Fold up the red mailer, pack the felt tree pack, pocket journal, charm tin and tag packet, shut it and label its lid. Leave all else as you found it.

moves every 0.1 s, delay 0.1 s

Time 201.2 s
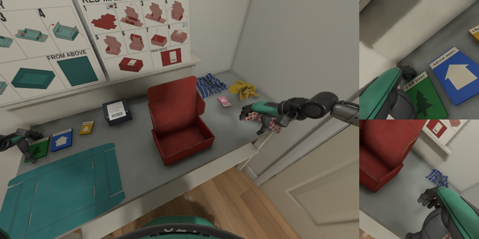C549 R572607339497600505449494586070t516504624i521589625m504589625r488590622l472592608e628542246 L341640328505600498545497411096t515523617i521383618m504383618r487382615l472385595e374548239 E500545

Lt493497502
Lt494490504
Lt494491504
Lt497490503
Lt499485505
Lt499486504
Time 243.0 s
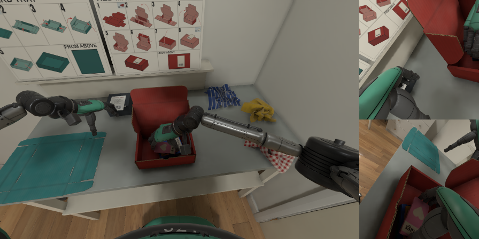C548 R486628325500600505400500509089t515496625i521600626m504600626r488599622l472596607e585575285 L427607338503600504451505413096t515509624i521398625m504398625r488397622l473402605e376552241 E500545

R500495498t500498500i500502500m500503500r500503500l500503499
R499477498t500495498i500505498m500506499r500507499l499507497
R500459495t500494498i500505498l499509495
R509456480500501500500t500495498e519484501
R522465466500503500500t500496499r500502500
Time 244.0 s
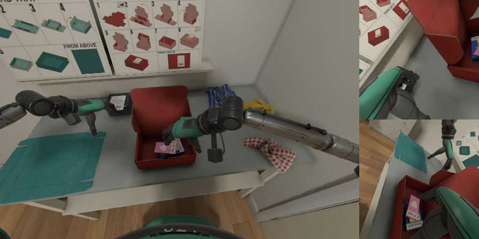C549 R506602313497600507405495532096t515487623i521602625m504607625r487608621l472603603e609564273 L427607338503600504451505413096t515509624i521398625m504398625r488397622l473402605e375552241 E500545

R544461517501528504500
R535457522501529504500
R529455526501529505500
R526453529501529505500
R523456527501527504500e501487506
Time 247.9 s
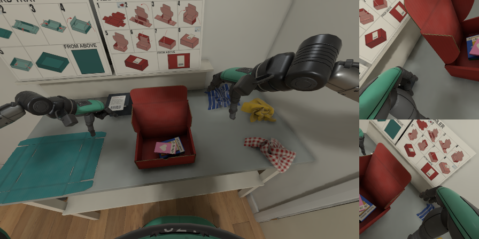C548 R530568333492598516459482589095t515492624i521601626m504604626r488603622l472603603e617550269 L426608337504600503438505421063t515507624i515402626m506456575r490460566l479461560e375552241 E500545

R470489522501511500500t500511500i500489500m500489500r500489500l500492504 L496506496500527496500t500489500
R471489521502511500500i500492499m500489500r500489500l500493503 L497506495500527496500t500498500i500501500m500500499
R472489519503510500500i500490500m500488500r500488500l500493503 L497505494500528496500t500492500i500508500m500500498r500500498l500499498
R471491516504509501500t500502498i500489500m500488500r500488500l500489502 L498505495499528496500t500499500i500502500m501500500r500500501l500500499
R470493512504508501500t500507500i500488500m500488500r500488500l500486501 L500507498499527496500m500500501r500500501
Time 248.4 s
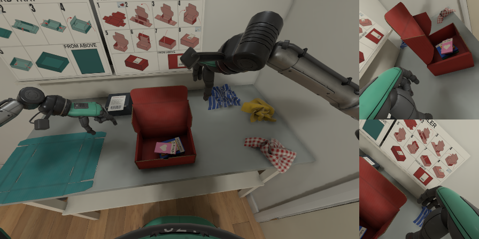C548 R515562343495598521477479595064t515504624i521582626m504585626r488583622l473589609e599553288 L425611335512599499409511460043t515493625i515414626m506456573r490460565l479461559e380562247 E500545

R470496508505505501500t500511500i500488500m500488500r500488500l500487500 L506513509497524494500m500500501l500500501
R470498504506503501500t500511500i500495500m500493500r500495500l500490500e475498516 L514519522494521491500
R470500501507502501500t500510500i500496500m500494500r500495500 L524522533492514489500
R471500501507502501500t500499500i500498500m500499500 L531523538491506490500
R471500500507502501500t500503499i500495499m500496499 L538519531492502493500
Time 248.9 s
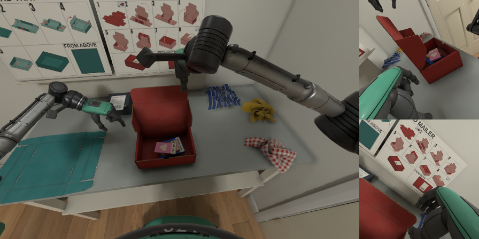C549 R499561346495595531484469594039t515518625i521572626m504573626r488572622l473574609e585552296 L434619346527595484404525487047t515495624i515411626m506456574r490460566l479461560e400572272 E500545

R471500499507502501500t500502500i500499500m500498500 L543515521495501495500
R471501498507502501500t500506500 L546511512497500496500
R472503498506502502500t500501500 L548508506499500497500
R479508500505501501500t500505499i500498499m500499499 L549506504500500497500
R488514501t500502500i500501500m500500499e492503501 L548506503500500497500
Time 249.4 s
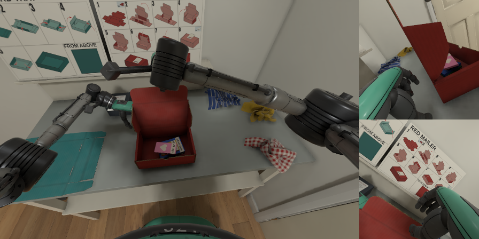C549 R485563346494591541487459590034t515521624i521570625m504570625r488571622l473574609e573554300 L459625353534591478406532488047t515495624i515411626m506456574r490460566l479461560e415575282 E500545

R496517502i500501500 L542505499499500498500
R499516502501500501500 L534504494e506507497
R500511500m500501501 L524503489500500499500e498508491
L515501487
L508500490
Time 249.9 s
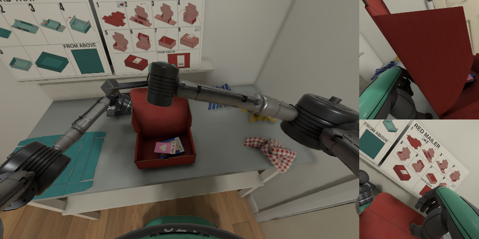C549 R484569347494590542488457590033t515522624i521571625m504571625r488571622l473574609e573556299 L474627350536590477407534488047t515495624i515411626m506456574r490460566l479461560e419579282 E500545

hold
hold
hold
R500500500t500505500i500495500m500494500r500494500l500495500
R500501500
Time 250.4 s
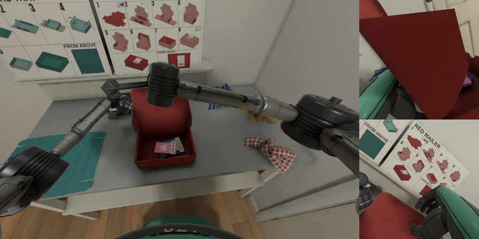C549 R484569347494591542488457590031t515523624i521570625m504570626r488570622l473573609e573556299 L475627348536590477407534488047t515495624i515411626m506456574r490460566l479461560e418580279 E500545

R500501500501500500500t500505500i500495500m500494500r500494500l500495500
R500501500t500504500i500495500m500494500r500494500l500495500
R500502499501500500500t500504500i500495500m500494500r500494500l500495500
R500502499501500500500t500504500i500495500m500494500r500494500l500495500
Rt500504500i500495500m500494500r500494500l500495500
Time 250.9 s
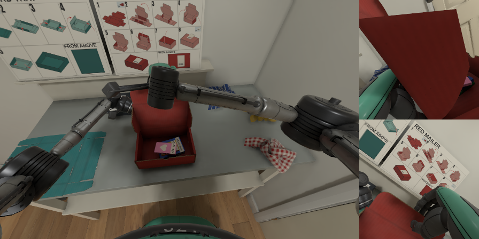C549 R484570347494590543488456589015t515531624i521561625m504560626r488560622l473564609e573557299 L475627348536590477407534488047t515495624i515411626m506456574r490460566l479461560e418580279 E500545

R500501500501500500500t500504500i500495500m500494500r500494500l500495500
R500502500t500505500i500495500m500494500r500494500l500495500
R500502499501500500500t500505500i500494500m500494499r500494499l500495500
R500501499t500505500i500494500l500495500
R500501500501500500500t500504499i500498499m500498499r500498499l500493500
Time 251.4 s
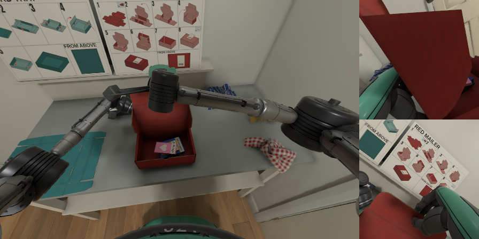C549 R484571347494589545488455588002t515536625i521553626m504552626r487553622l473556609e573557299 L475627348536590477407534488047t515495624i515411626m506456574r490460566l479461560e418580280 E500545

R500502500t501513495i500495497m500496498r501497499l500494500
R500503500501501500500t502523491i499491495m501494497r501496498l500497499
Rt503525489i499489495m501493496l501497499
R500504500501500501500t503525489m501492496r501495498
Rl501498499
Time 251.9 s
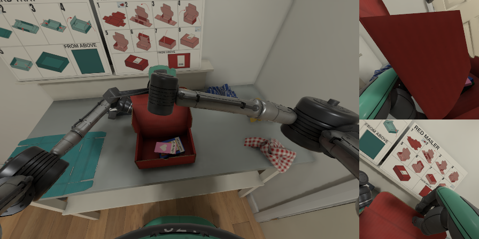C549 R484571347494588547487453587000t515538624i521552624m505552625r488553622l472553610e574558299 L475627348536590477407534488047t515495624i515411626m506456574r490460566l479461560e418580280 E500545

Rl501497499
R500503501
Rt502523490l501498499
R500503501501501501500
R501504498507501502500
R501505495514501503500
R501505493517500504500
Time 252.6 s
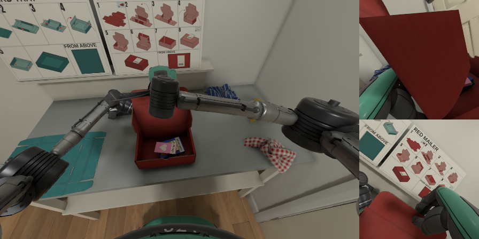C549 R484571346493585553488447584000t515538624i521552625m505552625r488553622l473554609e575559298 L475627348536590477407534488047t515495624i515411626m506456574r490460566l479461560e418580280 E500545

R501506493518500504500e506507495
R501507493519500503500
R501507492519501503500
R502508491519501504500
R502510490519500504500
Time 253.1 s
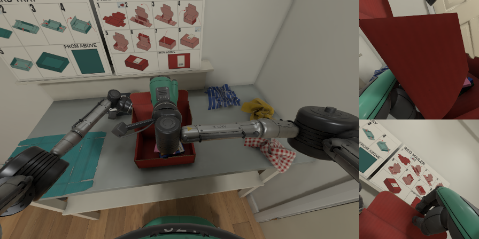C548 R484572343490565575490424565000t515538624i521553625m505552626r488554622l473554609e577562296 L475627348536590477407534488047t515495624i515411626m506456574r490460566l479461560e418580280 E500545

R502512489518500503500e499509496
R502514487517500503500e496509496
R502517488515500504500e495511496
R502520490512500503500
R501522494509500502500
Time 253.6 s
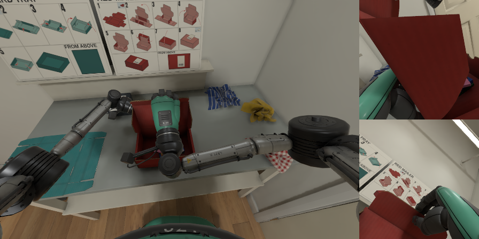C548 R485576337488536592494407536000t516539623i521553625m505552626r488553622l473554609e576568294 L475627348536590477407534488047t515495624i515411626m506456574r490460566l479461560e418580280 E500545

R501522498507499502500i499488495m500490495r500494497l500499500
R501522501506499502500
R500521503505500502500 Lt501501500
R500521506
R500519507501500501500t503523490i500490496m500491496r501497499e495504498
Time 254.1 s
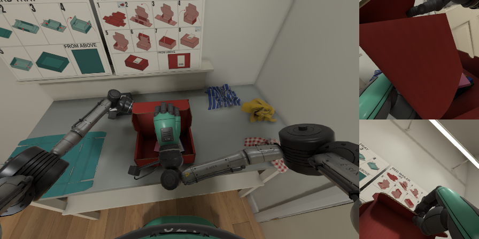C548 R485585336487524596496403524000t515539624i520551624m504551625r487551621l473552609e573573291 L475627348536590477407534488047t515496624i515411626m506456574r490460566l479461560e418580280 E500545

R500513505
hold
R501506501
hold
R501505501497500500500t502518493i499493497m502491496r500498499
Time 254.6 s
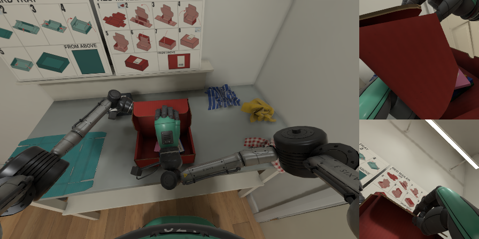C548 R485588338487522597497402522000t515538624i521552625m502553626r488551621l473552609e572573292 L475627348536590477407534488047t515496624i515411626m506456574r490460566l479461560e418580280 E500545

R501502500495500500500t501506498i500498499m501497499r500499500
R501500498493500500500t500499500i500501500m500501500r500501500l500501500
R501498497493500500500i500501500l500502500
R501496496493500499500t500499500i500502500m499502500r500502500l500503500
R501495497493500499500t500498500i500502500m500502500r500502500l500503500
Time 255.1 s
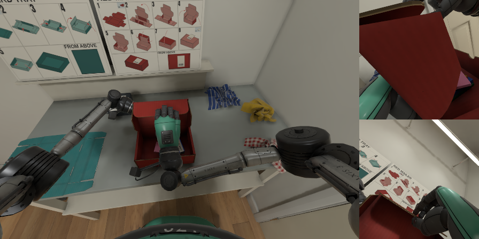C548 R485588336487529595496404529003t515536624i521554625m503555626r487553621l473554609e574573291 L475627348536590477407534488047t515496624i515411626m506456574r490460566l479461560e418580280 E500545

R501493497493500499500t500495500i500506500m500507499r500508500l500507500
R501489499491500499500t500490500i500513500m501514499r499515500l499511500
R500483500488501499500t500486500i500520499m501518498r501521499l499513501
R500480500485502498500t500483500i500524499m501517500r501519500l499517501e503490505
R500478497483501498500t500482500i500523499m501515500r501514500l498520500e501490506
